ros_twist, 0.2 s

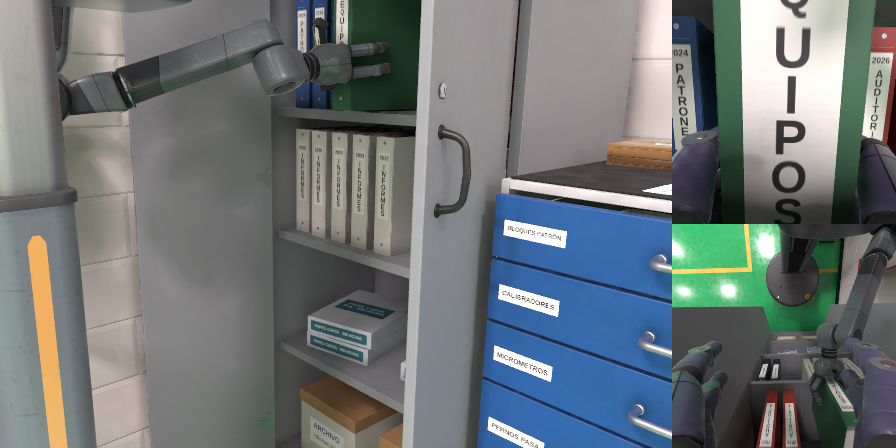R 357 -107 1475, 0 0 -100, 0 100 0, 151, tips 22 -87 176, 22 87 176, -22 87 176, -22 -87 176. L 654 62 1228, 99 -1 14, -1 -100 0, 49, tips 22 35 176, 22 -33 176, -22 -33 175, -22 35 174. Camera -326 -885 1164, 66 71 -23, 74 -68 1

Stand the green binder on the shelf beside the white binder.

right_twist: {linear: {x: 0.000, y: 0.000, z: 0.000}, angular: {x: 0.00, y: 0.00, z: 0.00}}
right_gripper: {position: 0.151}
right_thumb: {thumb_x: 0.000, thumb_y: 0.000, thumb_z: 0.000}
right_index: {index_x: 0.000, index_y: 0.000, index_z: 0.000}
right_middle: {middle_x: 0.000, middle_y: 0.000, middle_z: 0.000}
right_ring: {ring_x: 0.000, ring_y: 0.000, ring_z: 0.000}
left_twist: {linear: {x: -0.148, y: -0.039, z: 0.015}, angular: {x: -0.01, y: -0.02, z: 0.02}}
left_gripper: {position: 0.034}
left_thumb: {thumb_x: 0.000, thumb_y: 0.000, thumb_z: 0.000}
left_index: {index_x: 0.000, index_y: 0.000, index_z: 0.000}
left_middle: {middle_x: 0.000, middle_y: 0.000, middle_z: 0.000}
left_ring: {ring_x: 0.000, ring_y: 0.000, ring_z: 0.000}
